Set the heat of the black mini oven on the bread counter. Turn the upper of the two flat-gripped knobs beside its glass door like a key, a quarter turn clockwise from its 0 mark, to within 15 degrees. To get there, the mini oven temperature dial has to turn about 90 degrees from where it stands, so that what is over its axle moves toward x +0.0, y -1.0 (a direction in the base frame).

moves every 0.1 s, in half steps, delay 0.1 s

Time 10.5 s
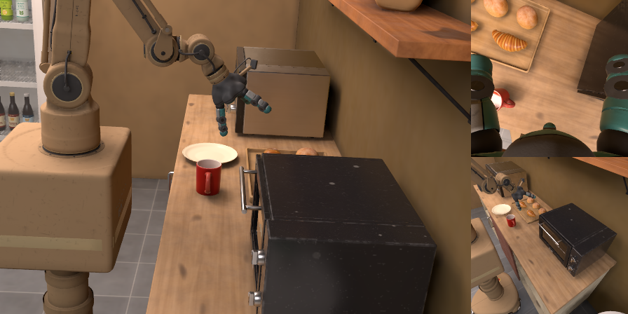C522 R514624647560579511493519402133t500420620i570540620m430540620e408513628

hold
R496500484t500504500i497498500m503498500
R492502459t500507500i494496500m506496500
R485502427t500510500i492495500m508495500
R481502405t500511499i491495499m509495499
R480502395t500511499i491495499m509495499
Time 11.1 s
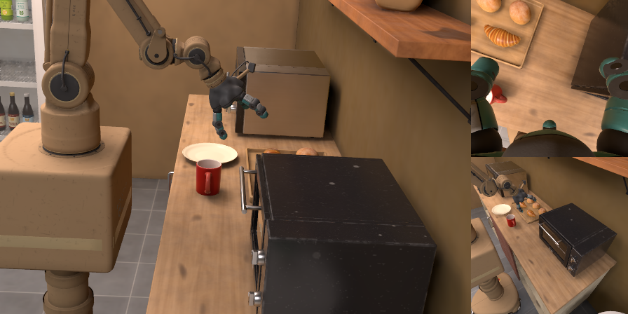C522 R512625636560579511493519402123t500428620i562536620m438536620e406513627

R482502393t500511499i491495499m509495499
R482502393t500511500i491495500m509495500
R484502393t500511500i490494500m510494500
R483502391t500511500i490494500m510494500
R485502391t500511500i490494500m510494500
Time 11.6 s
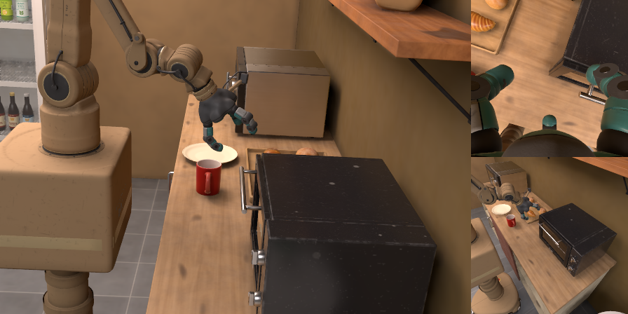C522 R507625608560579511493519402091t500445619i549528620m451528620e405513624

R487502391497500492500t500512500i490494500m510494500
R487502391494500478500t500512500i490494500m510494500
R487504391493502469500t500512500i490494500m510494500
R487504391493502465500t500502499i497498499m503498499
R489504391491502465500t500508497i489494496m511494496
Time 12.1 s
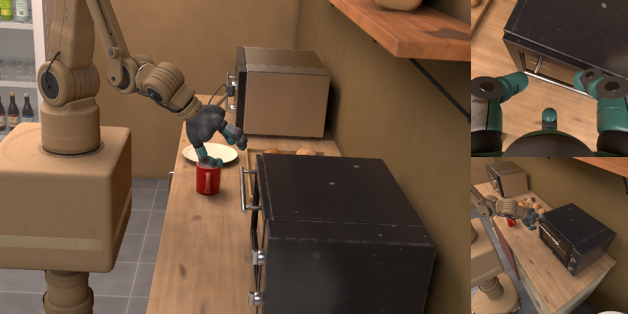C522 R504626579573568509496517402059t500462619i535520620m465520620e413515616

R489504391491502465500t500502500i498499500m502499500
R492504392491500467500t500502501i497498501m503498501
R492504392493500467500t500501500i498499500m502499500
R494506392493500465500t500509497i488493495m512493495
R496508392493502465500t500499500i500500501m500500501
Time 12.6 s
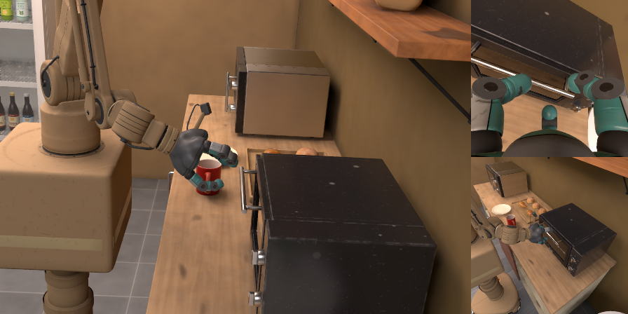C522 R501627549591541505501510401048t500466619i530517619m470517619e423523592

R498508392493500465500t500503500i496497499m504497499
R498510392493500465500t500496502i505503502m495503502
R498512398493500467500
R501512407493502469500
R503512423494502476500i502501501m498501501
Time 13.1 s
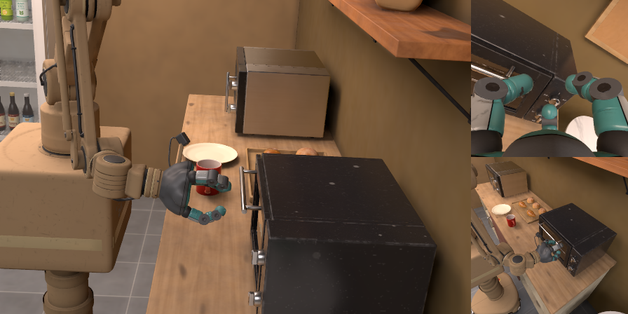C522 R501630521599511503503503400046t500466619i529517619m471517619e426541566

R505510443496500484500
R503506466497500490500
hold
R500500498
R500500502
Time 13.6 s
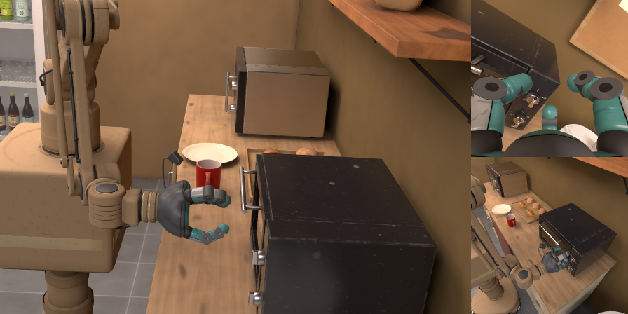C522 R501631510600500502502500400049t500465619i530518620m470518620e427552557

hold
R500504500
R500516500e500516500
R500532500e500532500
R500544500e502544498
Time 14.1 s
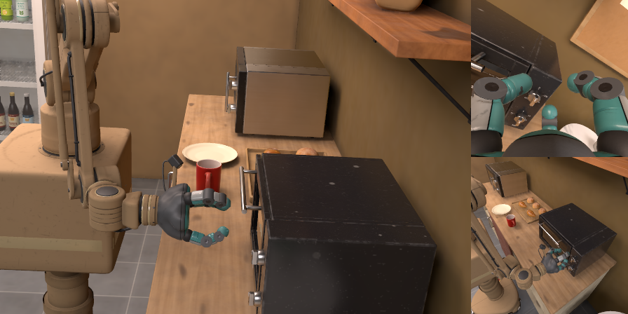C522 R501634510600500502502500400049t500465619i530518620m470518620e427553557

R500548502e502548498
R500548502e502548498
R500544500e500544500
R500540500e500540500
R500534500e500536502
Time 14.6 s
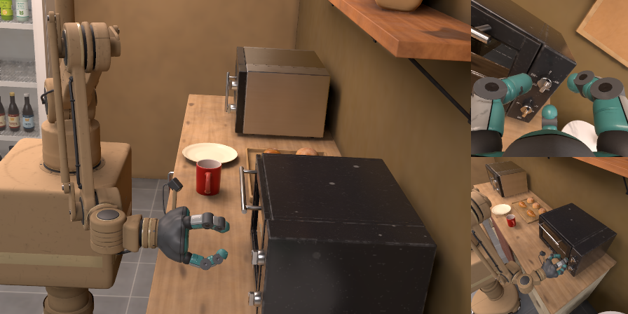C522 R501647510600500502502500400049t500465619i530518620m470518620e428566556

R500538500e498540502
R498538500e498540504
R498526500e497530506
Re498510504
R500500502
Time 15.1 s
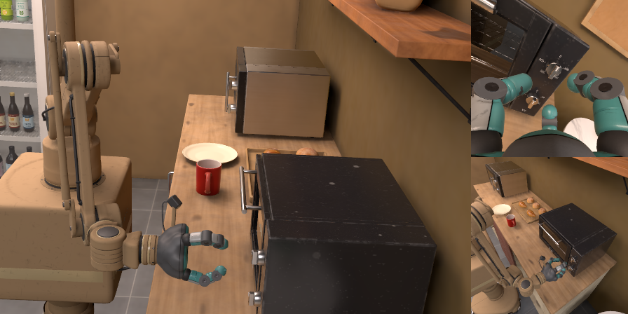C522 R501656510600500502502500400049t500465619i530518620m470518620e427575557

hold
hold
hold
R521500492t500501500i498499500m502499500
R543502484t500504500i496498500m504498500
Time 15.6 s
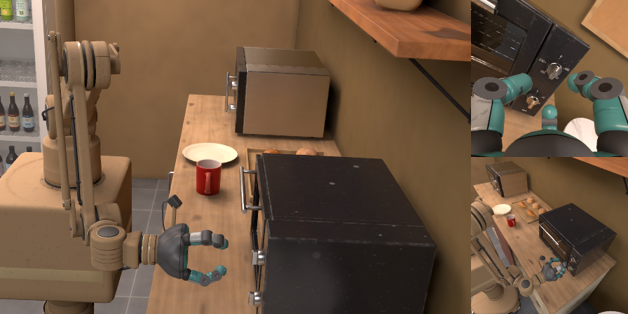C522 R502655510600500502502500400049t500465619i530518620m470517620e427576557

R551502483i496498500m504498500
R547500487500502500500t500504500i496497500m504497500
R539500492t500505500i496497500m504497500
R532500495i495497500m505497500
R522500498t500501500i497498499m503498499
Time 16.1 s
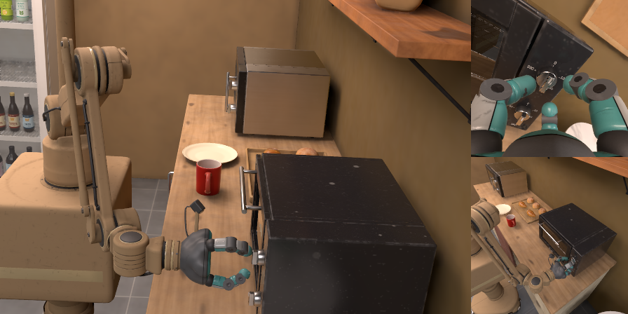C522 R514656507600500502502500400037t500471619i525515620m475515620e433578558

R514500501t500506497i491495495m509495495
Rt500501500i499500500m501500500
Rt500503499i495497498m505497498
Rt500505498i493496496m507496496
Rt500499501i502501501m498501501
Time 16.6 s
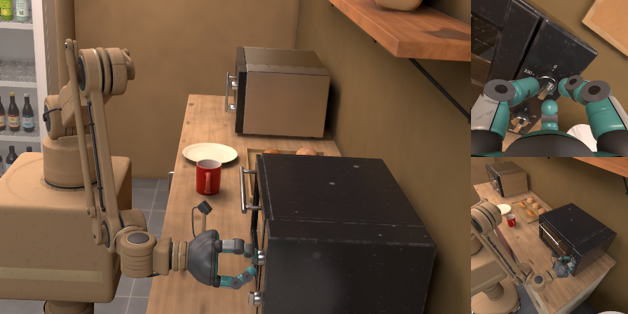C522 R517656506600500502502500400026t500475618i519511618m481511618e435579558

R500498500t500498502i503502503m497502503
Rt500501502i501501503m499501503
Rt500503501i498499502m502499502
Rt500505500i495497503m505497503
Rt500505500i494497503m506497503
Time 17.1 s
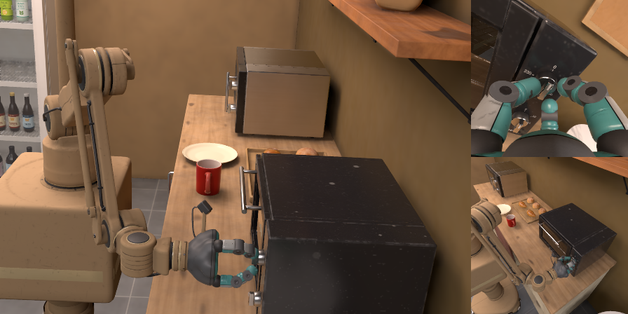C522 R517656506600500502502500400023t500477620i519511620m481511620e435579558

Rt500505500i494496501m506496501
R500500500t500500499
Ri495497498m505497498
hold
Rt500504499i499499500m501500500
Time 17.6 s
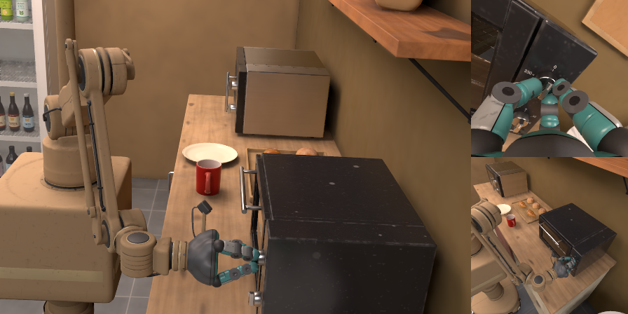C522 R517656506600500502502500400014t500478620i513508622m487507622e435579558

Rt500507498i496498498m504498498
Rt500509496i493496496m507496496
R500500500504500500500t500509495i492496495m508496495
R500500500522500500500
R500502500544500502500
R500502502566502502500
R500502502581502502500
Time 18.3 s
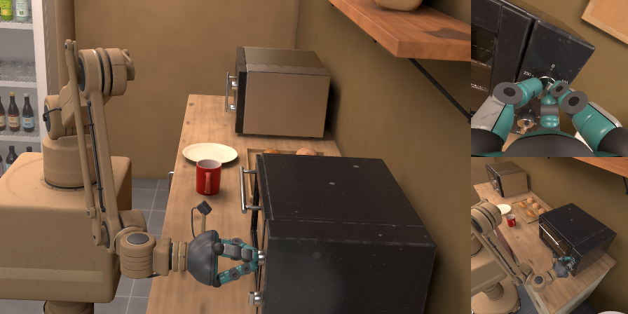C522 R517656506600500502502516401009t500479621i510506620m490506620e435579558

R500502502589500501500
R500502502595502501500
R500502504595502503500
R500500504591502503500
R500500502581500502500
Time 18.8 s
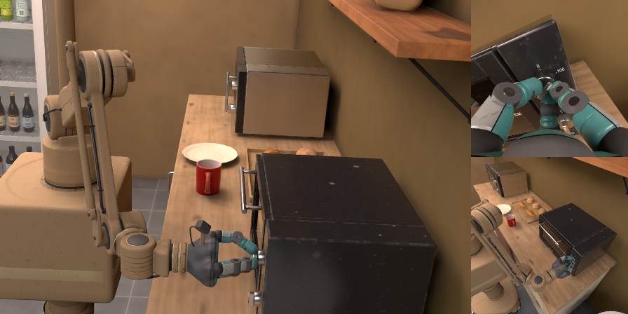C522 R517657507600500502501583444009t500479621i510506620m490506620e435580558

R500500502568500501500
R500500500550502501500
R500498500534502503500
R500498500518500502500
hold
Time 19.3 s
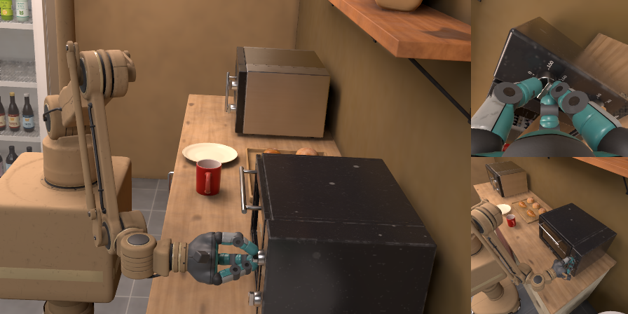C522 R517657508600500502500600497009t500479621i510506620m490506620e435580558

hold
Rt500509495i495497497m505497497
R498498498t500502497i502501500m498501500
Rt500490499i516509502m484509502
R496498498t500480501i525514500m475514500
R486498499t500482500i525514499m475514499
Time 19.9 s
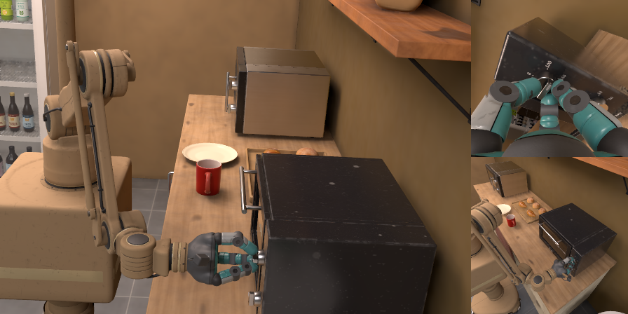C522 R516657508600500502500600501018t500475620i514508622m486508622e435580558

R472500501t500487500i520512499m480512499
R450500499i511506499m489506499
R430500499i505503499m495503499
R420498500
R422498500
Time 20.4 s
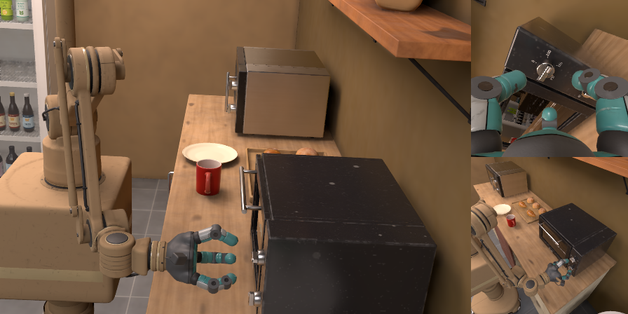C522 R504657508600500502500600500063t500458620i536521620m464521620e430578556

R438500498500500500500
R456500498
R478500500
hold
hold
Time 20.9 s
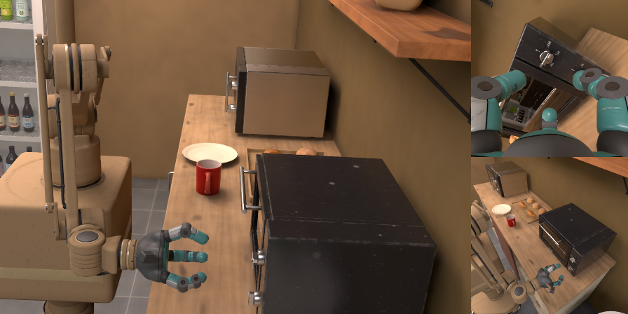C522 R492657507600500502500600500064t500458620i536521620m464521620e422577554

hold
hold
hold
hold
hold
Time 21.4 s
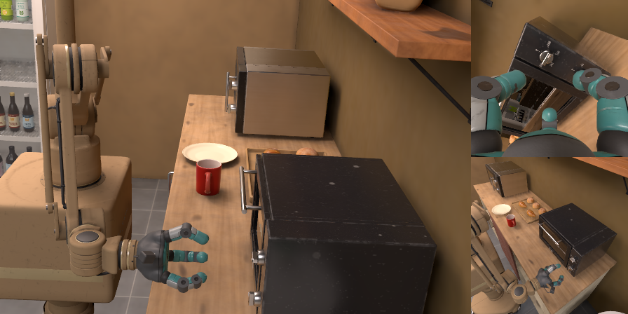C522 R492657507600500502500600500064t500458620i537521620m464521620e422577554

hold
hold
hold
hold
hold
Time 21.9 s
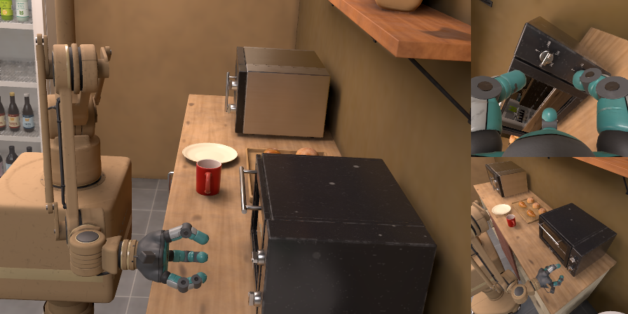C522 R492657507600500502500600500064t500458620i537521620m464521620e422577554

done
